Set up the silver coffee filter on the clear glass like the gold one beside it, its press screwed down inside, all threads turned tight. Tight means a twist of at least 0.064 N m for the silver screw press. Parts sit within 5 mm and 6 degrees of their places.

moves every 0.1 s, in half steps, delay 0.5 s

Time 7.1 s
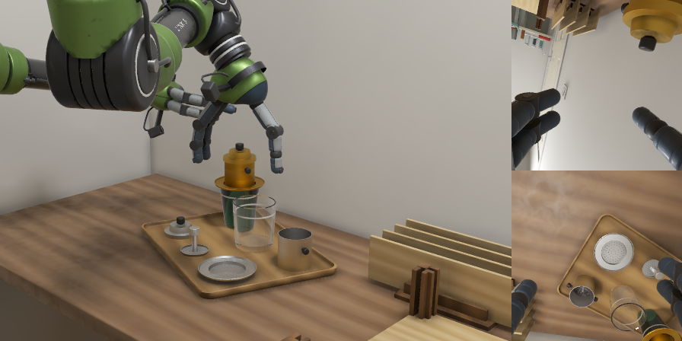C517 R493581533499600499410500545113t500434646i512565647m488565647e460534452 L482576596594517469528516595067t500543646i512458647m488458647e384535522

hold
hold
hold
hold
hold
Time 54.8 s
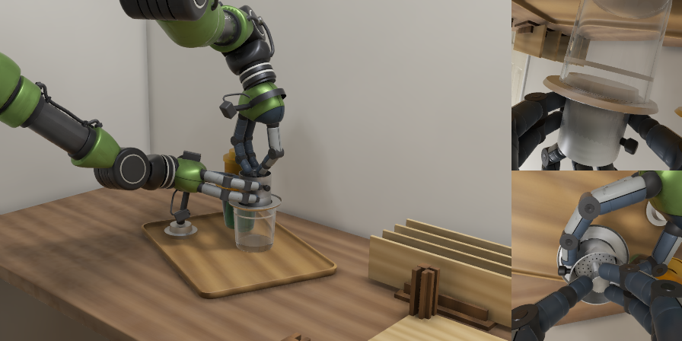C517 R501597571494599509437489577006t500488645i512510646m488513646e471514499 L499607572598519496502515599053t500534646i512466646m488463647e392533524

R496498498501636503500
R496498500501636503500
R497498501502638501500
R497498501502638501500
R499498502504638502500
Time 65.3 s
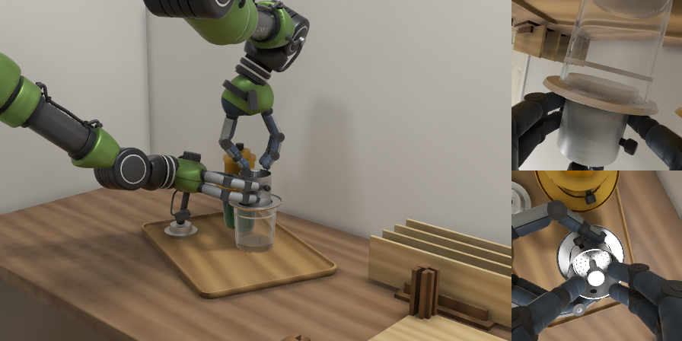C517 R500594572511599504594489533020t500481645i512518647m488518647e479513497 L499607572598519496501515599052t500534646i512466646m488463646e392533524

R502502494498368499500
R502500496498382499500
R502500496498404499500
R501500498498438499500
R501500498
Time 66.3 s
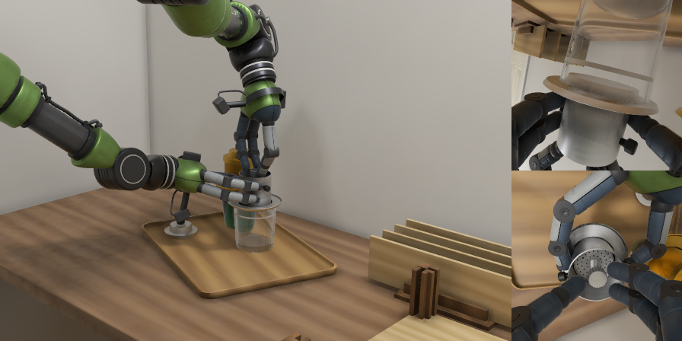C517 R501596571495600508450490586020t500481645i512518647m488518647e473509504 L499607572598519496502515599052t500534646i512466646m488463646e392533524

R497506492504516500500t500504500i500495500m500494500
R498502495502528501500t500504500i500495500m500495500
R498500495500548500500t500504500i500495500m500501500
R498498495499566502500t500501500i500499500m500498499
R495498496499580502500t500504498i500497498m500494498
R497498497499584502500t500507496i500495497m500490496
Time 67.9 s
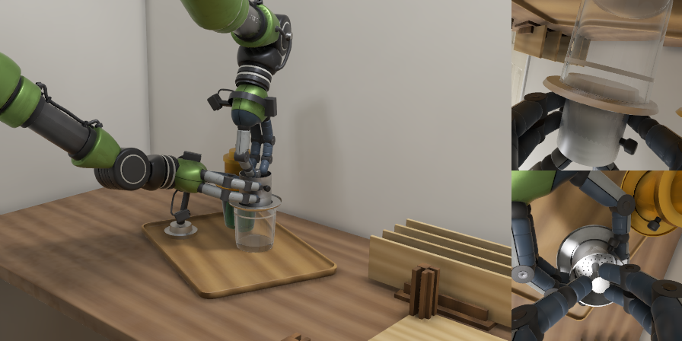C517 R500597571506599510547489588007t500488644i512510645m488514647e478506505 L499607572598519495502515599052t500534646i512466646m488463646e392533524

R500496496498518499500
R499496497498536499500
R499496497498548499500
R497498497500548500500
R497498497500534500500
hold
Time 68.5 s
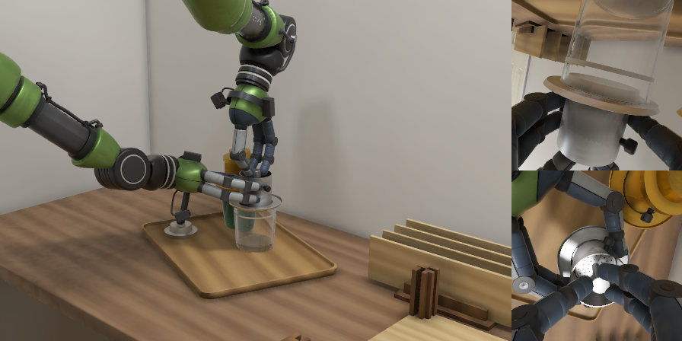C517 R500597571506599510556489582006t500488644i512509646m488514647e479506505 L499607572598519495502515599052t500534646i512466646m488463646e392533524

R500496496t500508498m500485494
hold
hold
R499498497i500497499m500484493
hold
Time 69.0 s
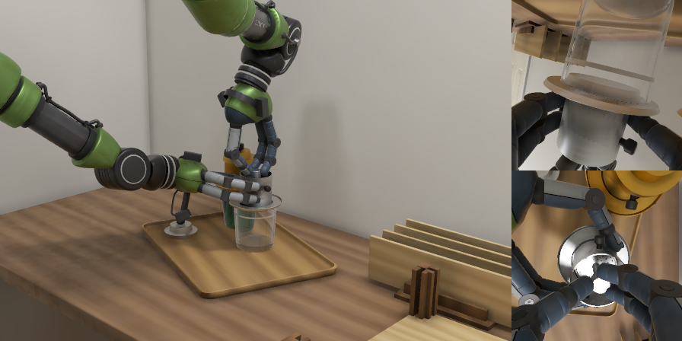C517 R500597571509599506577489563005t500489644i512509645m488514647e479508503 L500607572598519495502515599053t500534646i512466646m488463646e392533524

hold
hold
hold
hold
hold
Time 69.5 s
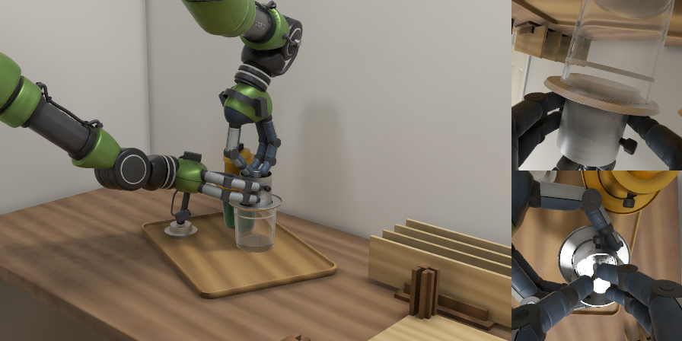C517 R500597571509599506578489562005t500489645i512508646m488514647e480508503 L500607572598519495502515599053t500534646i512466646m488463646e392533524

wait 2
Rt500504498i500499499m500492497
Rt500499500i500501500m500501500
Rt500498500i500502500m500501500
Rt500497500i500503500m500502500
Rt500496500i500504500m500503500
Rt500496500i500507500m500503499
Rt500496501i500508501
Rt500496501i500508501m500500499
R499490497t500496501i500504501
R500476496t500495501i500501500m500499500
R500466496i500499500 L500498500
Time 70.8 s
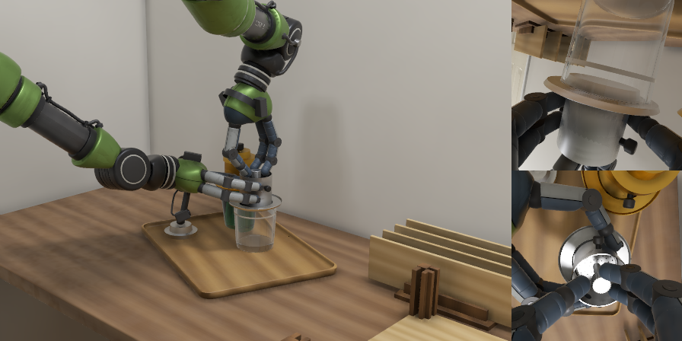C517 R500597571509599506578489561013t500485645i512512646m488518648e480508503 L500607572598519495502515599052t500534646i512466646m488463647e392533524

R500464496t500499501 L500498500
R499472497t500501500
L500500500
hold
hold
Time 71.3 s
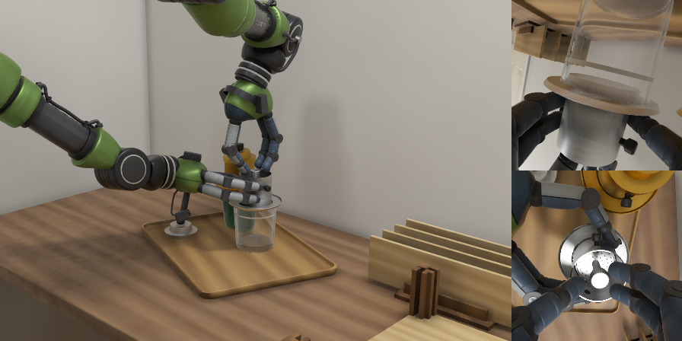C517 R500595571509599506578489561021t500480645i512519646m488519647e479509502 L500607572598519495502515599052t500534646i512466646m488463647e392533524

hold
R499498497 L500498500500506500500
L500498500500514500500
L500498500500518500500
L498500499499518502500
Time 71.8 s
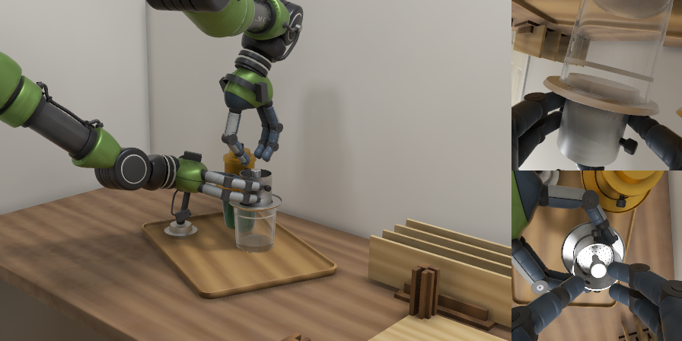C517 R500591571509599506578489561021t500480646i512518646m488518647e478511500 L500607572598519496502515599052t500534646i512466646m488463647e392533524

L498500499499512502500
hold
L499500497500502500500
hold
hold
R493488501502506501500t500496500i500504500m500504500 Lt500491498i500508499m500509499
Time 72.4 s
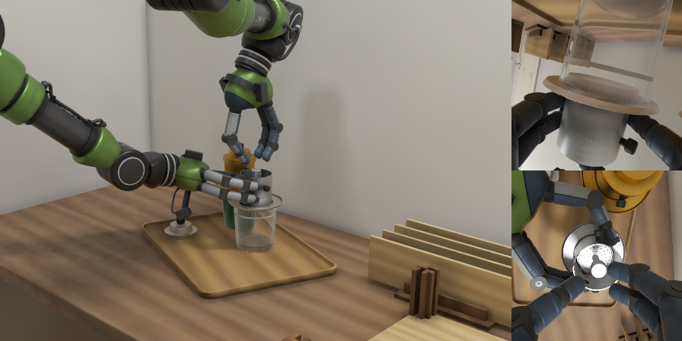C517 R500591571509599506578489561021t500480646i512518646m488518647e478511500 L500607572597519487510515598052t500534646i512466646m488463647e394533527

R485480505502514501500t500492500i500508500m500508500 Lt500497500i500503500m500503500
R481482505501526503500t500493500i500507500m500507500 Lt500501500i500499500m500499500
R482490506501536503500 Lt500502500i500498500m500498500
R480500507501542503500 Lt500503500i500497500m500497500
R477506508501544503500 L496496498t500504500i500496500m500496500
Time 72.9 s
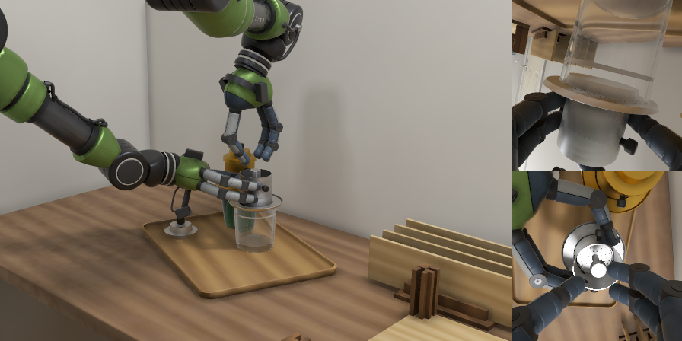C517 R500591571509599506578489561021t500480646i512518646m488518647e478511500 L500607572597519484513515598052t500534646i512466646m488463647e394532528

R474506511501546503500 L475492503t500507500i500494500m500495500
R474506511501546503500 L448486506t500505500m500498500
R472506510503546503500 L420482510
R472508510503546503500 L403478514m500501500
R472508510503546503500 L395474517
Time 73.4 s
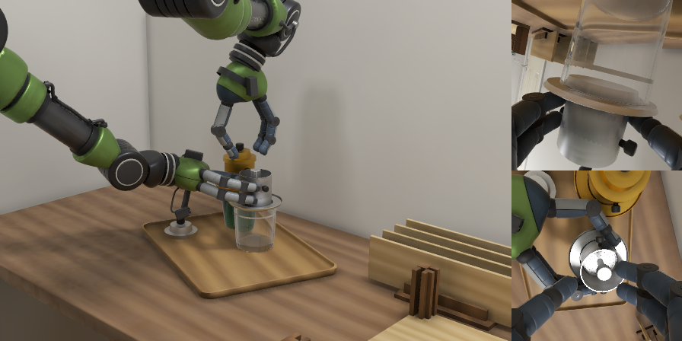C517 R497589572509599505589490545036t500473646i512526646m488526647e477513498 L499608572597519484513515598057t500537646i512464647m488461647e394532528

R476508511501546503500 L394468521
R476508510501546503500 L391460526
R476508510503544503500 L389450532499502497500
R475508509503544503500 L386446535
R474506511504544502500 L387444533
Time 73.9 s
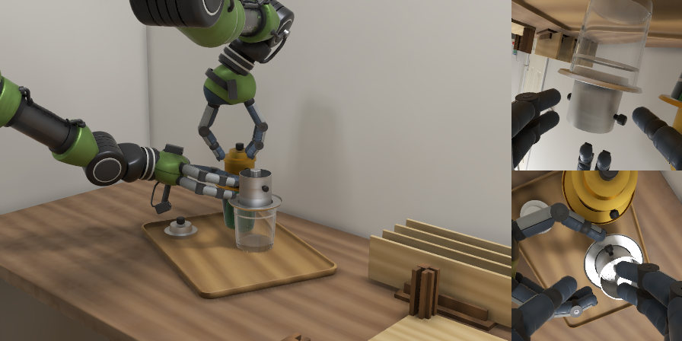C517 R491591575508600503599492512036t500473646i512526647m488526647e475516495 L488605574597520484513515598068t500543646i512458647m488457647e382536521

R474508511502546501500 L392448531
R475506509502546501500 L404452527499500497500
R475508509503546503500 L423460522
R475508509503546503500 L446470516499502497500
R476508511503546503500 L468482508
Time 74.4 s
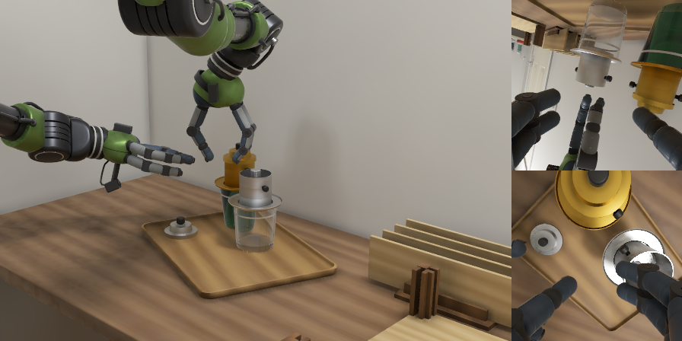C517 R486592578507600501597494477036t500473646i512526646m488526647e472519492 L464596580597519483514515598068t500543646i512458647m488458647e370537510

R475508509501546503500 L486492503
R474508511503544503500
R474506511504544502500
R475506509504546502500
R475508507501546503500
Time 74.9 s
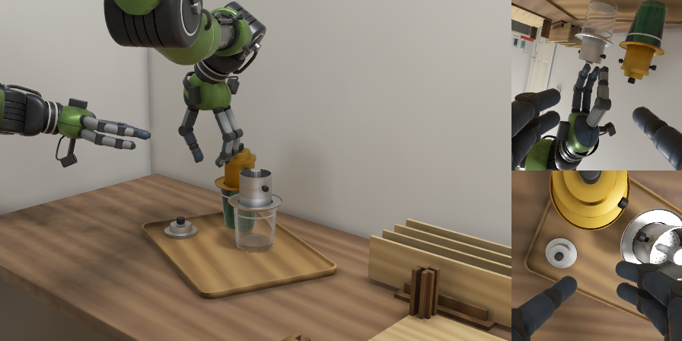C517 R480594580505600500584496445036t500473646i512526646m488526647e469522489 L445587586597518483514516598068t500543646i512458647m488458647e369537503

R480508507501546503500
R482506508501544503500
R484506506504546502500
R487506505504546502500
R488508504502544501500
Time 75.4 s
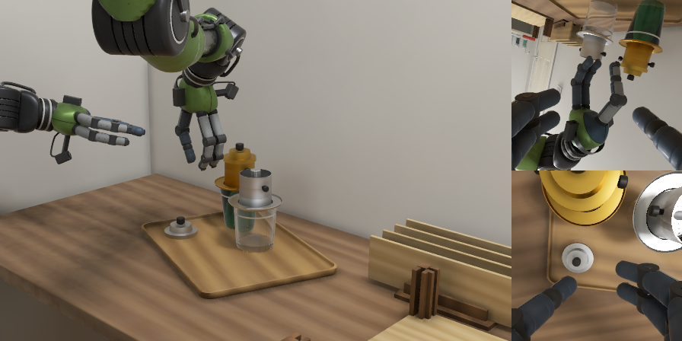C517 R475596583503600500560498420036t500473646i512526647m488526647e465524486 L443586587597517483515516598068t500543646i512458647m488458647e369537503

R488512504501542503500
R480530507501530503500
R472548510502518501500
R477556508
R486552503
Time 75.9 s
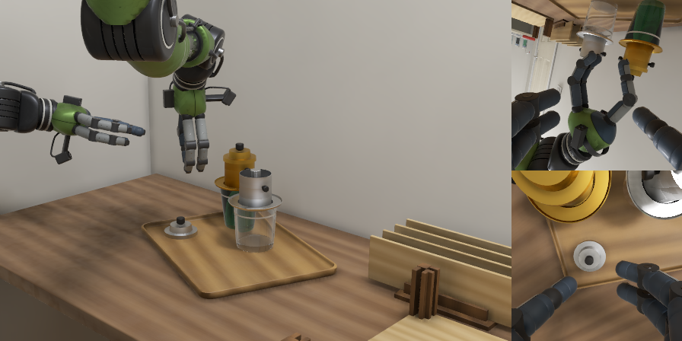C517 R471598585501600500529500404036t500473646i512526647m488526647e462525484 L443586587597517483515516598068t500543646i512458647m488458647e369537503

R496532500
hold
hold
hold
R500498496500502500500
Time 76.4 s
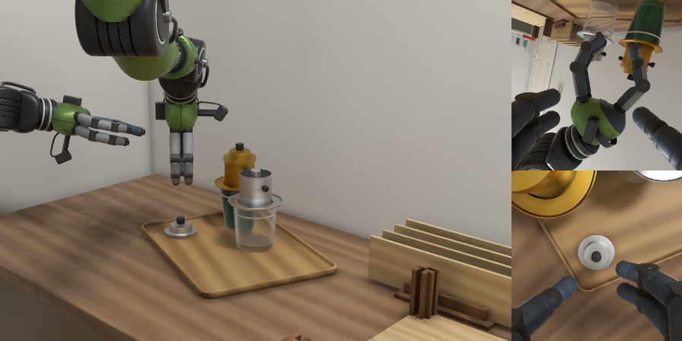C517 R466606587500600500509500400036t500473646i512526647m488526647e460524487 L443586587597517483515516598068t500543646i512458647m488458647e369537503

hold
R499504497 L501504498
R501516498e501516503 L501516498e499518502
R501534498e501534503 L501534498e500536500
R501548498e502550501 L499546497e500550500
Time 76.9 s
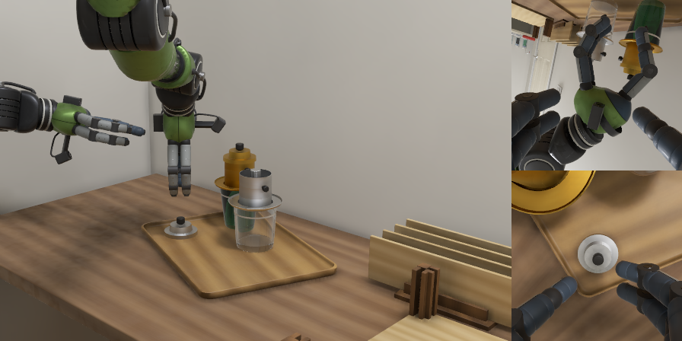C517 R466610587500600500509500400036t500473646i512526646m488526647e460523489 L443586587597517483515516598068t500543646i512458647m488458647e369537503

R499548497e500552500 L499548497e501552498
R499536497e500540500 L500536496e500540500
Re500524500 Le500522500
hold
hold
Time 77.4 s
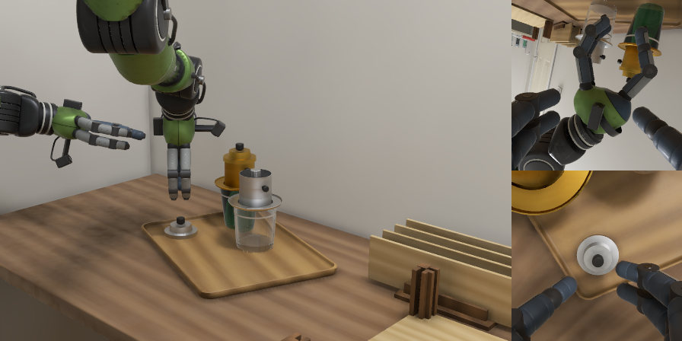C517 R466613587500600500508500400036t500473646i512526646m488526647e460525490 L443589587597517483515516598068t500543646i512458647m488458647e369539503

R501508498500498500500t500502500i500499500m500498500 L501500498
R502516501t500505500i500495500m500494500
R502522501t500505500
R502522501t500505500i500495500m500494500
R501518498t500505500i500495500m500494500
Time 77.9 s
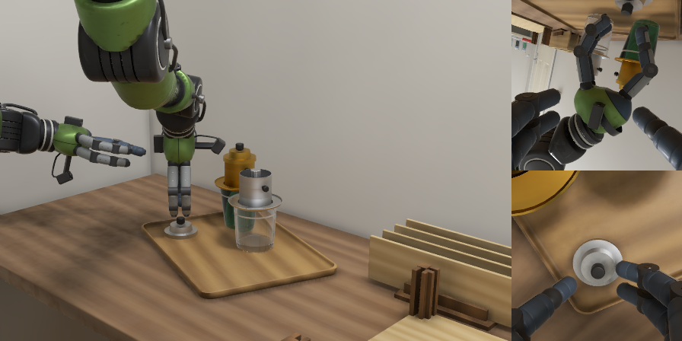C517 R466620587500600500508500400036t500473646i512526646m488526647e460533489 L443596587597517483515516598068t500543646i512458647m488458647e369547503

R499514497t500505500i500495500m500494500
Rt500505500i500495500m500494500
R499504497t500505500i500495500m500494500
Rt500505500i500495500m500494500
Rt500505500i500495500m500494500
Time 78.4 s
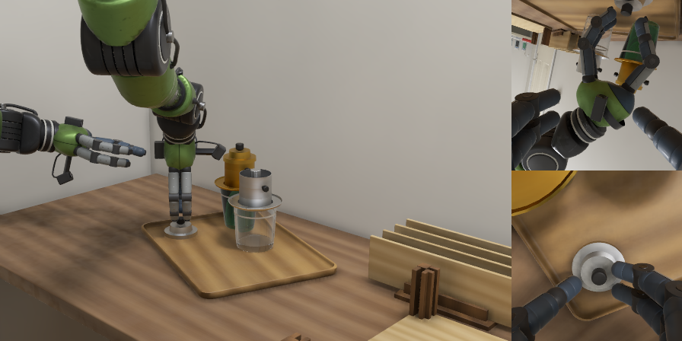C517 R466624588500600500509500400026t500478646i512521646m488520647e460531492 L443596587597517483515516598068t500543646i512458647m488458647e369547503

Rt500505500i500495500m500494500
Rt500500499i500495500m500499499
Rt500503498i500498499m500496498
R502496496t500507497i500497498m500494497
Rt500507498m500496498
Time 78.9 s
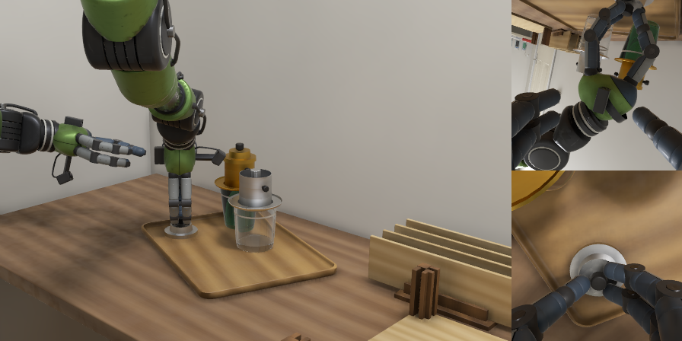C517 R466626588500600500509500400010t500486646i512514647m488512647e460529494 L443596587597517483515516598068t500543646i512458647m488458647e369547503

R501492498
R499474497t500504499
R501452498m500495499
R502428494
R509410493
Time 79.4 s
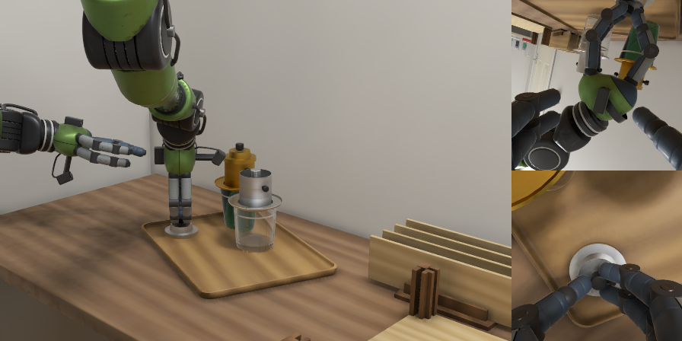C517 R466626588500600500509500400006t500487645i512511647m488509647e460530494 L443596587597517483515516598068t500543646i512458647m488458647e369547503

R519402486
R532402481500502500500t500506498i500496499m500495498
R549406471500506500500i500495498
R565408464500512500500t500506497m500494497
R579414457498514499500
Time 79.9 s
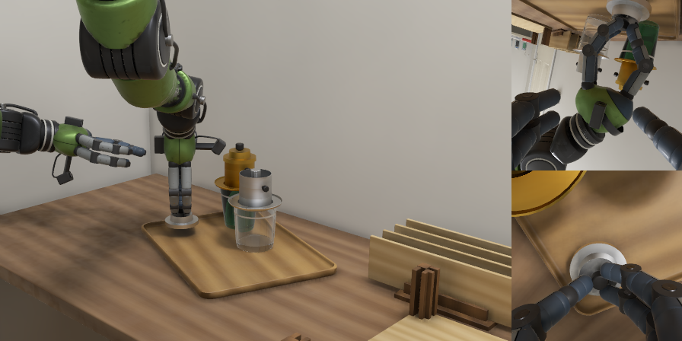C517 R466619588500600500509500400005t500488646i512512646m488509647e460532489 L443596587597517483515516598068t500543646i512458647m488458647e369547503

R584418455498514499500
R584428455498514499500m500495498
R578438459500514500500
R565464464500510500500
R551492471500508500500
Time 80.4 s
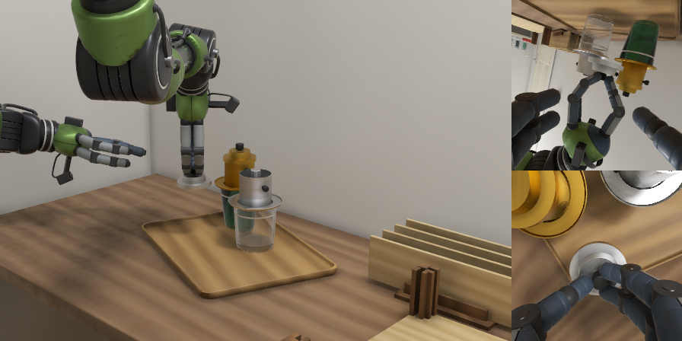C517 R474598584500600501506501400005t500488645i512512646m488509647e461538480 L443596587597517483515516598068t500543646i512458647m488458647e369547503

R532520481t500505498m500496498
R517532490t500504499i500497499m500497499
R506528496498500499500
hold
hold
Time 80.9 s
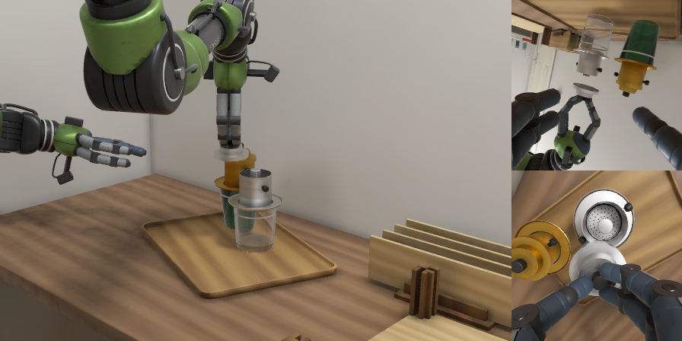C517 R491584575500600501495501400004t500488645i512511646m488509647e465540474 L443596587597517483515516598068t500543646i512458647m488458647e369547503

R499498497
hold
hold
hold
R512502496
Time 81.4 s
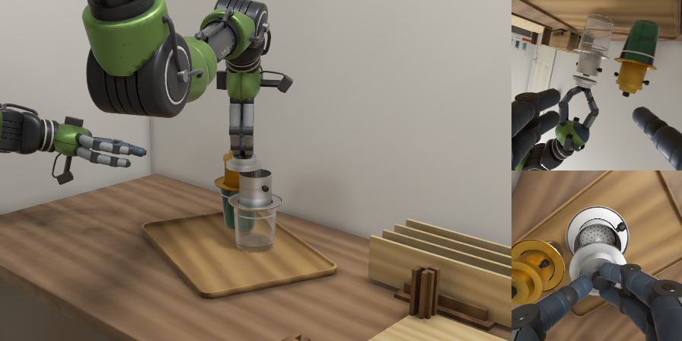C517 R495588573500600500493500400005t500488645i512511646m488509647e466540473 L443596587597517483515516598068t500543646i512458647m488458647e369547503

R525504493
R529512493
R525518493
R515520495
R507516499
R501510498
hold
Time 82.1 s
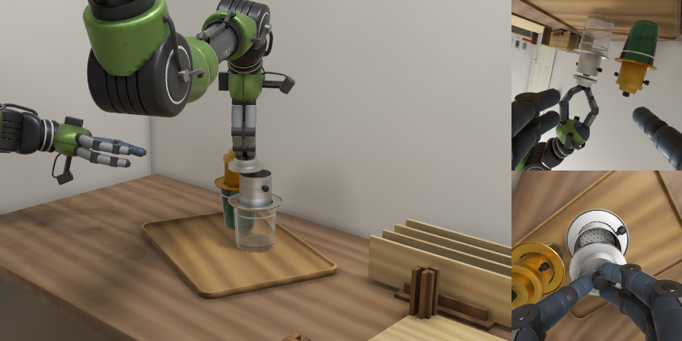C517 R497589572500600500493500400005t500488645i512512646m488509647e467540473 L443596587597517483515516598068t500543646i512458647m488458647e369547503

R499500497
hold
hold
Rt500502499i500498499m500498499
Rt500501500i500499500m500499500
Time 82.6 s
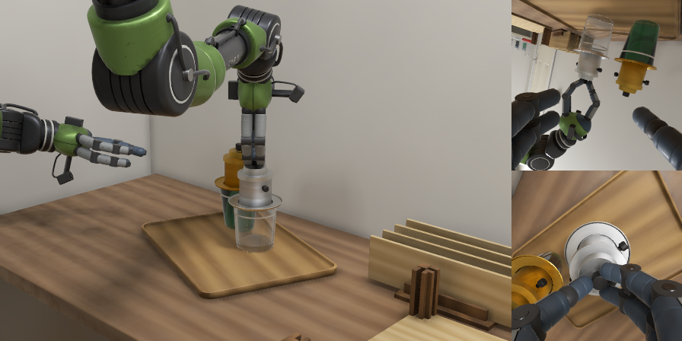C517 R500592572500600500493500400005t500488645i512511646m488509647e468540474 L443596587597517483515516598068t500543646i512458647m488458647e369547503

Rt500498500i500502500m500502500
Rt500497500i500503500m500503500
Rt500496500i500504500m500504500
Rt500493500i500508500m500511500
Rt500484500i500516500m500521499
Rt500481499i500517500m500527498
Rt500487500i500512500m500517499
Rt500495500m500505500
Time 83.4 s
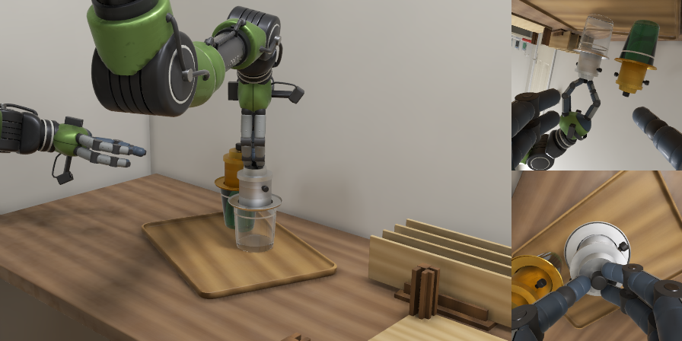C517 R500593572500600500494500400010t500485645i512514646m488511647e468540474 L443596587597517483515516598068t500543646i512458647m488458647e369547503

Rm500498501
Rm500497501
R499484497
R500460496
R496436483
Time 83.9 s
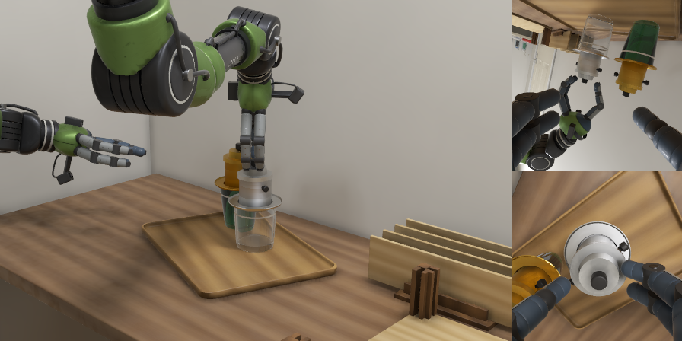C517 R500593572500600500494500400051t500466645i512532647m488536646e468540473 L443596587597517483515516598068t500543646i512458647m488458647e369547503

R488422462
R480422440
R475430425
R477442425
R481458438
R487472458
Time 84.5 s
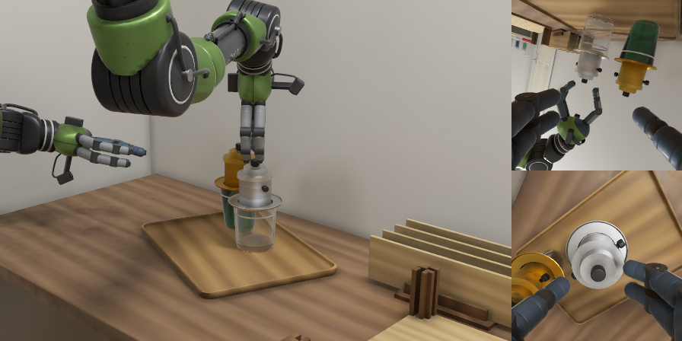C517 R500587571500600500494500400050t500466645i512533647m488533647e468540473 L443596587597517483515516598068t500543646i512458647m488458647e369547503

hold
hold
hold
R499498497
hold
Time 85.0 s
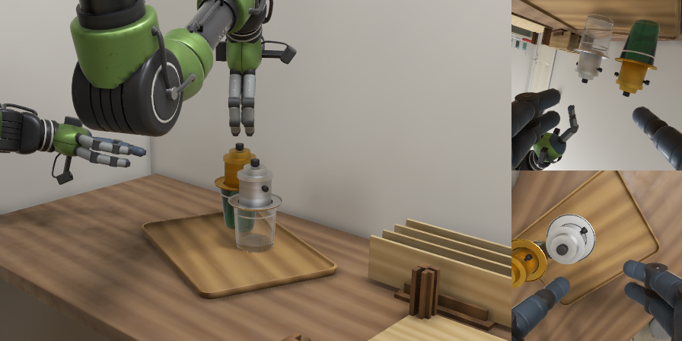C517 R496573558501600501494501400050t500466645i512533647m488533647e464543463 L443596587597517483515516598068t500543646i512458647m488458647e369547503

hold
hold
hold
hold
hold
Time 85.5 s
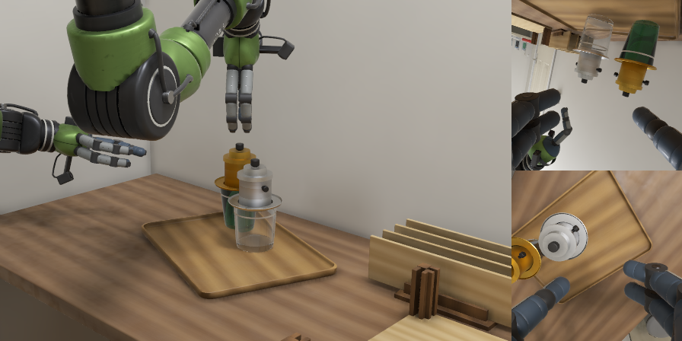C517 R495571555500600500493500400050t500466645i512533647m488533647e464544462 L443596587597517483515516598068t500543646i512458647m488458647e369547503

hold
hold
hold
hold
hold
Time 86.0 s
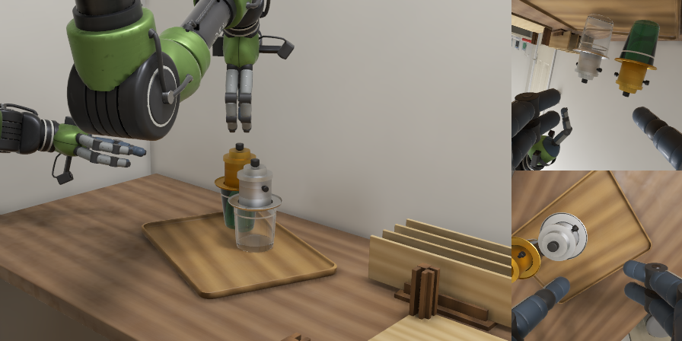C517 R495571555500600500493500400050t500466645i512533647m488533647e464544462 L443596587597517483515516598068t500543646i512458647m488458647e369547503

hold
